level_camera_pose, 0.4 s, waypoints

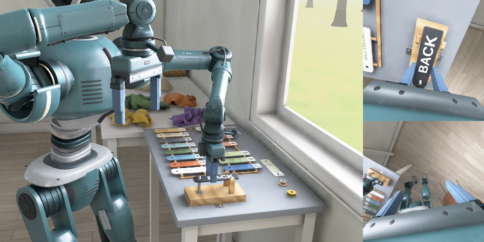R -86 256 796, 0 100 0, -53 0 -85, 110. L 112 585 1147, 1 100 -1, 22 -1 -98, 39. Base. Camera 668, 1 33 94, 100 -3 0
R479564449500600500447500415110 L528646537501600499522499402039 B500500500

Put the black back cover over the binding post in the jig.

L528656537501600501522500402033
